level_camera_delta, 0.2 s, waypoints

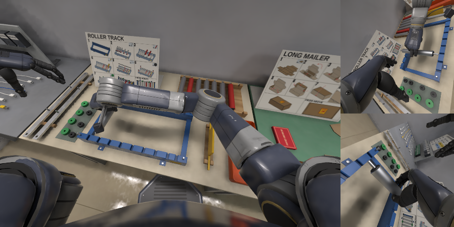R -268 436 313, 3 93 35, -98 -4 20, 25, tips 13 27 124, 22 67 126, 5 67 125, -10 43 56, -22 42 51. L -446 295 310, 0 100 0, -82 0 -58, 96, tips 15 12 123, 21 -106 124, 4 -106 125, -13 -107 122, -28 -104 102. Base. Head 0 56. Camera 559, 0 83 56, 100 0 0

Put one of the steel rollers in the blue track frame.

R451507502500500501485t505541480i498475491m500480491r500500500l501499501 L500500500 B500500500 E500500
